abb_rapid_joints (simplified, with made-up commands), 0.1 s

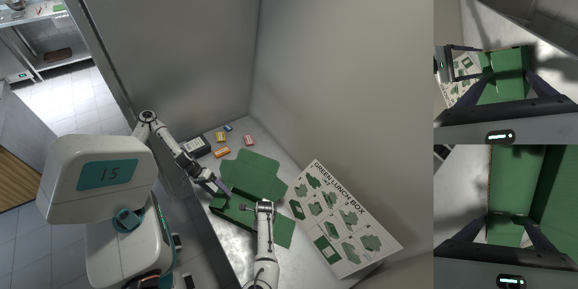R joints 109 25 -121 90 104 -58 -70, 536 -105 70, 16 11 -98, 77 61 19, 110. L joints 88 62 -100 138 55 -44 128, 416 81 112, 45 -54 -71, -45 55 -70, 110. Torso joints 400. Base. Camera 252 -331 1066, 22 58 -78, 91 -41 -4
T_ROB_R: MoveAbsJ [109.0,25.1,-121.1,89.7,104.0,-58.2,-70.3], v10, fine, tool0;
T_ROB_R: g_MoveTo 110.1;
T_ROB_L: MoveAbsJ [88.1,61.8,-99.8,137.6,54.8,-44.4,128.3], v10, fine, tool0;
T_ROB_L: g_MoveTo 109.8;
Set_torso [399.5];
Set_base [0.0,0.0,0.0];

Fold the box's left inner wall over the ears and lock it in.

T_ROB_R: MoveAbsJ [107.1,23.2,-121.4,86.6,105.8,-60.1,-72.0], v150, fine, tool0;
T_ROB_R: g_MoveTo 109.5;
T_ROB_L: MoveAbsJ [84.9,63.5,-99.9,137.8,49.1,-40.7,129.6], v150, fine, tool0;
T_ROB_L: g_MoveTo 69.8;
